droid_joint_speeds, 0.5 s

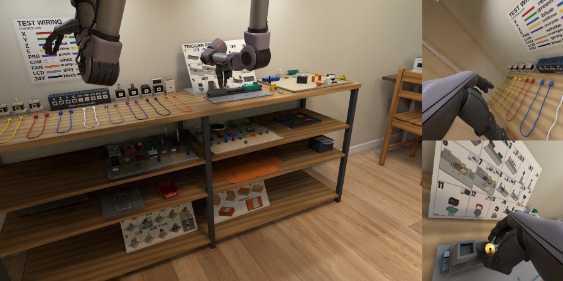R joints 1 3 91 -28 -71 59, 456 -371 916, -1 0 -100, 59 -81 -1, 31, tips 15 24 124, 23 70 125, 5 71 125, -11 41 60, -27 38 55. L joints 10 17 130 155 106 -143, 472 334 1140, 12 23 -97, -62 -74 -25, 96, tips 15 12 123, 26 -105 124, 5 -106 125, -16 -106 122, -40 -102 103. Torso joints 701. Base. Camera -724 543 1236, 75 -53 -39, -59 -81 -5

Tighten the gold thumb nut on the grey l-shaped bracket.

[-0.20, 0.45, 0.25, 1.31, 0.43, -1.65, 0.67, 0.000, 0.000, 0.000, 0.000, 0.000, 0.000, 0.000, -0.002, 0.000, 0.000, -0.001, 0.006, 0.000, 0.000, 0.003, 0.00, 0.01, 0.00, 0.00, 0.00, 0.00, 0.00, 0.000, 0.000, 0.000, 0.000, 0.000, 0.000, 0.000, 0.000, 0.000, 0.000, 0.000, 0.000, 0.000, 0.000, 0.000, 0.000, 0.000, 0.000, 0.000]
